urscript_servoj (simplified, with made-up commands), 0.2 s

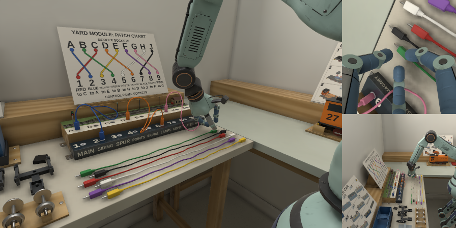R joints 7 40 107 -64 42 -40, 448 -212 43, -2 -61 -79, 2 79 -61, 22, tips 0 -19 146, 16 9 146, -16 9 146. Torso joints 271. Base. Camera -39 349 326, 76 -56 -33, -58 -81 4
servoj([0.1194, 0.6969, 1.8671, -1.1127, 0.7300, -0.6902])
rq_move(216)
set_thumb([0.000, -0.019, 0.146])
set_index([0.016, 0.009, 0.146])
set_middle([-0.016, 0.009, 0.146])
set_torso([0.271])
set_base([0.000, 0.000, 0.0000])

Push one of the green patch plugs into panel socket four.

servoj([0.1302, 0.7298, 1.8605, -1.1616, 0.7200, -0.6433])
